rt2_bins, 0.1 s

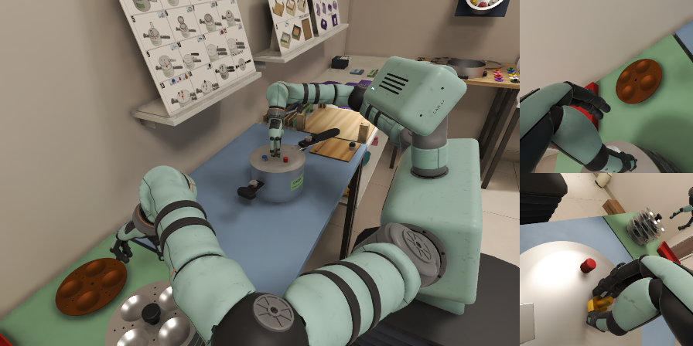R 535 -195 155, -1 0 -100, -22 97 1, 18, tips 11 22 104, 21 52 106, 5 53 106. L 542 384 217, 0 0 -100, -91 -41 0, 59, tips 12 -4 104, 18 -75 105, 3 -76 105. Base. Camera 113 611 685, 44 -70 -56, -87 -49 -5

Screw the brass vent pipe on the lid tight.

0 128 128 128 128 128 128 185 129 126 128 128 129 128 128 130 128 128 128 128 128 128 128 67 128 128 128 128 128 128 128 128 128 128 128 128
